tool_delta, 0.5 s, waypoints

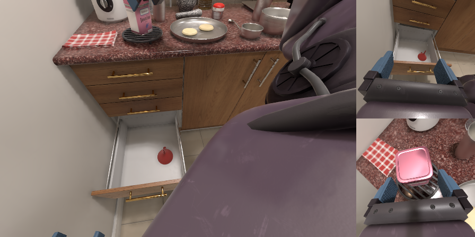R -127 120 621, -62 61 49, 62 0 79, 94. L -254 435 -67, -1 31 95, 100 -4 2, 94. Camera 911, 0 81 58, 100 0 0

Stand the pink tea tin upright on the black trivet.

R475499413500500500500 L500500500
